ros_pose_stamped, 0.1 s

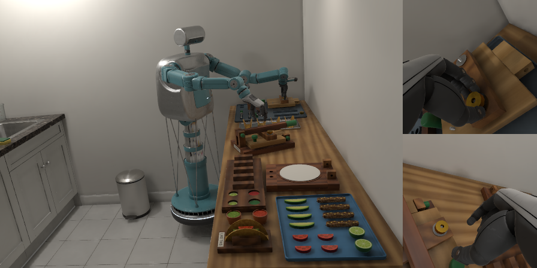R 703 -375 186, 4 16 -99, 97 -25 -1, 28, tips 14 17 124, 15 77 125, 6 43 74. L 545 475 87, -1 0 -100, 45 -89 0, 22, tips 15 -27 124, 25 -63 126, 6 -65 125. Base. Camera 1432 -2074 734, -52 80 -31, 85 51 -11
right_pose: {position: {x: 0.7031, y: -0.3751, z: 0.1860}, orientation: {x: -0.789, y: -0.609, z: -0.064, w: 0.053}}
right_gripper: {position: 0.0285}
right_thumb: {thumb_x: 0.0145, thumb_y: 0.0169, thumb_z: 0.1242}
right_index: {index_x: 0.0148, index_y: 0.0775, index_z: 0.1254}
right_middle: {middle_x: 0.0062, middle_y: 0.0432, middle_z: 0.0737}
left_pose: {position: {x: 0.5454, y: 0.4754, z: 0.0868}, orientation: {x: 0.973, y: 0.232, z: -0.004, w: 0.001}}
left_gripper: {position: 0.0218}
left_thumb: {thumb_x: 0.0152, thumb_y: -0.0270, thumb_z: 0.1243}
left_index: {index_x: 0.0246, index_y: -0.0631, index_z: 0.1257}
left_middle: {middle_x: 0.0060, middle_y: -0.0645, middle_z: 0.1249}
base: {forward: 0.0000, left: 0.0000, turn_left: 0.000}

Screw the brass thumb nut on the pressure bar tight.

right_pose: {position: {x: 0.7029, y: -0.3751, z: 0.1861}, orientation: {x: -0.789, y: -0.609, z: -0.064, w: 0.053}}
right_gripper: {position: 0.0282}
right_thumb: {thumb_x: 0.0146, thumb_y: 0.0173, thumb_z: 0.1242}
right_middle: {middle_x: 0.0062, middle_y: 0.0433, middle_z: 0.0739}
left_pose: {position: {x: 0.5453, y: 0.4757, z: 0.0867}, orientation: {x: 0.997, y: 0.080, z: -0.004, w: 0.000}}
left_gripper: {position: 0.0067}
left_thumb: {thumb_x: 0.0161, thumb_y: -0.0377, thumb_z: 0.1217}
left_index: {index_x: 0.0234, index_y: -0.0573, index_z: 0.1240}
left_middle: {middle_x: 0.0060, middle_y: -0.0610, middle_z: 0.1235}
